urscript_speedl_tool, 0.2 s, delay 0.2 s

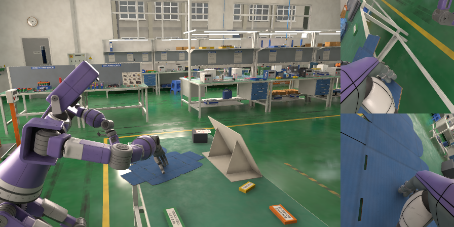R -55 668 1341, 36 93 -11, -3 13 99, 96, tips 15 -12 123, 20 106 124, 4 106 125, -13 107 122. L -356 670 1546, 29 93 24, -31 -14 94, 96, tips 15 12 123, 21 -106 124, 4 -108 125, -13 -107 122. Base. Camera 691, 0 24 97, 100 2 0

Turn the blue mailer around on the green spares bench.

speedl(in_tool([0.046, -0.049, -0.009, 0.03, 0.10, -0.02]), a=5) # right
rq_move(0) # right
set_thumb([0.000, 0.000, 0.000]) # right
set_index([0.000, 0.000, 0.000]) # right
set_middle([0.000, 0.000, 0.000]) # right
set_ring([0.000, 0.000, 0.000]) # right
speedl(in_tool([-0.091, 0.090, 0.050, -0.12, -0.07, -0.34]), a=5) # left
rq_move(0) # left
set_thumb([0.000, 0.000, 0.000]) # left
set_index([0.000, 0.000, 0.000]) # left
set_middle([0.001, -0.008, 0.000]) # left
set_ring([0.000, 0.000, 0.000]) # left
set_base([0.000, 0.000, 0.00])
